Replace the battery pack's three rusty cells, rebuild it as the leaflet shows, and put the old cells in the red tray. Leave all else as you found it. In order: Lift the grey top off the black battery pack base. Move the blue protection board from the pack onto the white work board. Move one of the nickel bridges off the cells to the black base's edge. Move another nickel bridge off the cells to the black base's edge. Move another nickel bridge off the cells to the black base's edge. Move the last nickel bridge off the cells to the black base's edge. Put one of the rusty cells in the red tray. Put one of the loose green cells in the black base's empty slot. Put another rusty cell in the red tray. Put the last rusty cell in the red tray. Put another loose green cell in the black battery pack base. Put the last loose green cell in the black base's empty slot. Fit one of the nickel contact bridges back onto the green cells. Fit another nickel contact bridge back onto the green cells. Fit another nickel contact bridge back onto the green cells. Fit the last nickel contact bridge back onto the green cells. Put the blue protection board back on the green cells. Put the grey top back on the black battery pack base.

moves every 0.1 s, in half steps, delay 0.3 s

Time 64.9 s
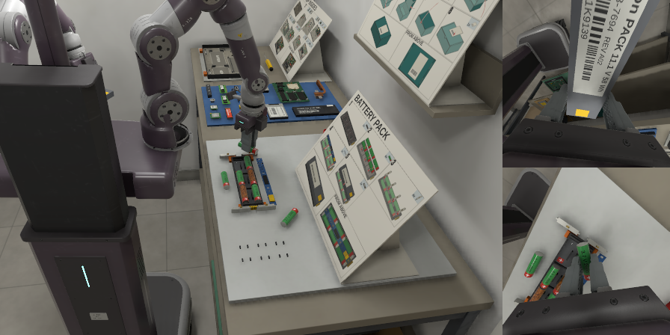C537 R501677507496600506570499571017e473558491 L367675584531594486542500591059e351576539

R480522479501554502500
R489518488501530502500
R494506494500510500500
hold
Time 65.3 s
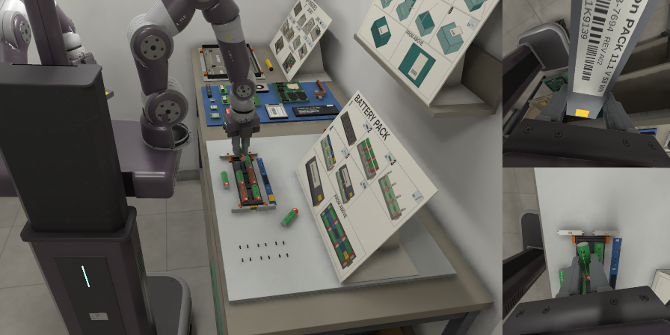C537 R496679502498600508597500524017e472558489 L367675584531594486542500591059e351577539

R499498498
hold
hold
hold
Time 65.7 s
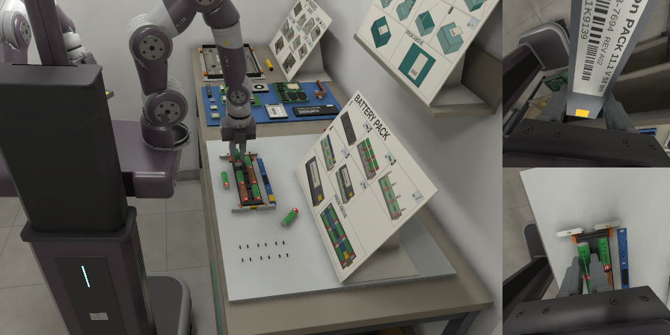C537 R495681501499600509599500516017e473558489 L367675584531594486542500591059e351577539

R500498500
hold
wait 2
R500520496
R499538494498502501500
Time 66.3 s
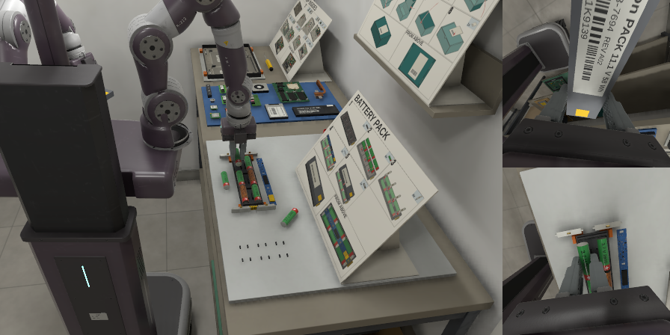C537 R495681501499600509599500516017e473558489 L367675584531594486542500591059e351577539

R500534496
R501518497
R500506496
R498500492
